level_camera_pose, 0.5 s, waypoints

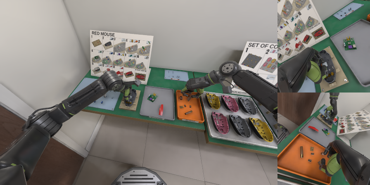R 283 479 396, 1 100 0, -96 1 27, 6, tips 17 32 107, 18 62 108, 6 44 74, -10 40 66, -22 39 60. L -54 499 412, 13 98 -12, -16 -10 -98, 1, tips 17 -35 106, 18 -58 108, 7 -44 67, -10 -42 59, -21 -40 54. Base. Head 0 48. Camera 523, 0 74 67, 100 0 0
R571620349501600500404501527006t500500500i500500500m500500500r500500500l500500500 L486625353513598488484490402001t500500500i500500500m500500500r500500500l500500500 B500500500 E500500

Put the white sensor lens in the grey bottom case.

R571620349501600500404501527005i500499500 L486626353513598488484490402000t500497498i501502499 E499500
